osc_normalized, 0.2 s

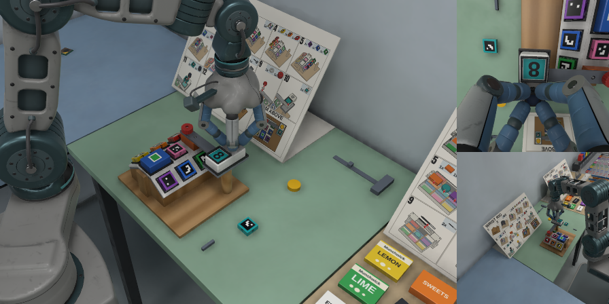R 489 -13 147, 0 0 -100, 68 73 0, 17, tips 0 -17 156, 17 0 156, 0 18 156, -18 0 156. Base. Camera 16 -527 747, 49 55 -67, 74 -67 -1

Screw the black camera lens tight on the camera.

[0.000, 0.001, 0.002, -0.004, 0.002, -0.644, 0.98, 0.000, 0.000, 0.000, 0.000, 0.000, 0.000, 0.000, 0.000, 0.000, 0.000, 0.000, 0.000, 0.000, 0.000, 0.000]
